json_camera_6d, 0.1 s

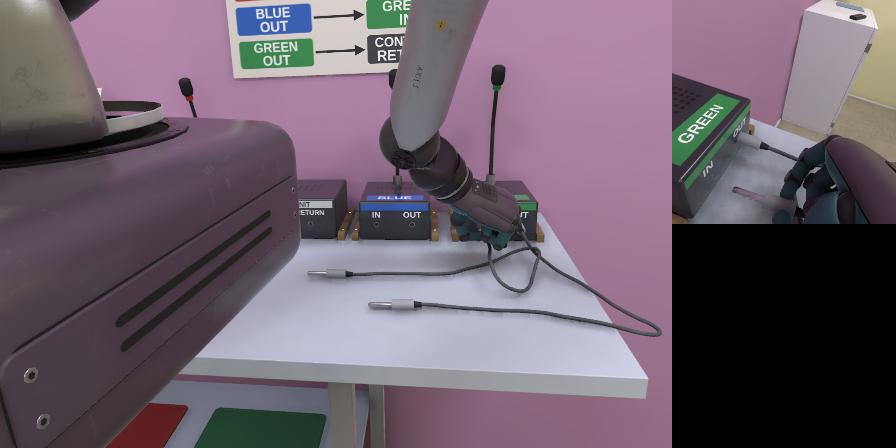R 228 28 825, 10 71 69, 99 -1 -14, 1, tips 18 34 106, 19 57 108, 7 45 63, -10 43 56, -22 42 51. Base. Camera 328, -5 -95 -32
{"arm": {"position": [0.228, 0.028, 0.825], "rotation": [0.093, -0.701, 0.707, 0.990, -0.009, -0.139], "gripper": 0.001, "thumb": [0.018, 0.034, 0.106], "index": [0.019, 0.057, 0.108], "middle": [0.007, 0.045, 0.063], "ring": [-0.010, 0.043, 0.056], "little": [-0.022, 0.042, 0.051]}, "base": [0.000, 0.000, 0.000]}

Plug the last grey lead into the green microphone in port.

{"arm": {"position": [0.230, 0.031, 0.830], "rotation": [0.091, -0.705, 0.704, 0.991, -0.007, -0.136], "gripper": 0.000, "thumb": [0.020, 0.049, 0.099], "index": [0.021, 0.043, 0.099], "middle": [0.007, 0.044, 0.063], "ring": [-0.010, 0.043, 0.056], "little": [-0.021, 0.042, 0.051]}, "base": [0.000, 0.000, 0.000]}
